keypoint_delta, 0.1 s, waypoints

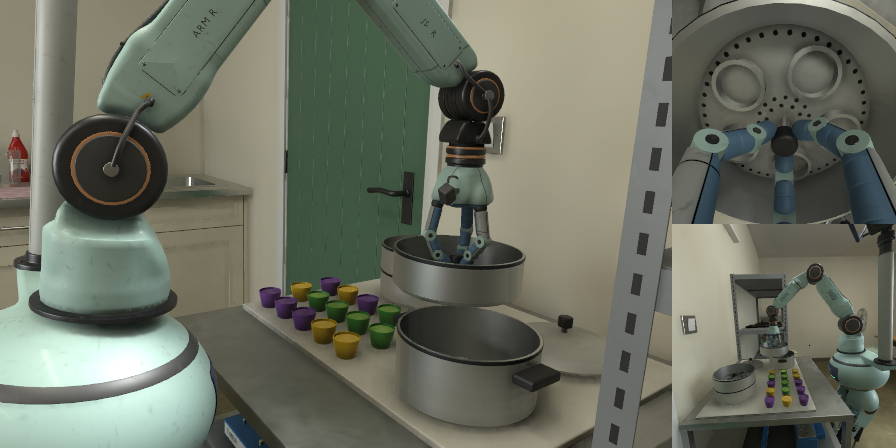R 199 209 794, 0 100 1, -53 0 85, 17, tips 0 -16 146, 15 8 146, -14 9 146. Base. Camera 394, 1 19 98, 100 -3 0

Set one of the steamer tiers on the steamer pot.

R498509432491500511507500486t500520489i475486483m525486483 B500500500
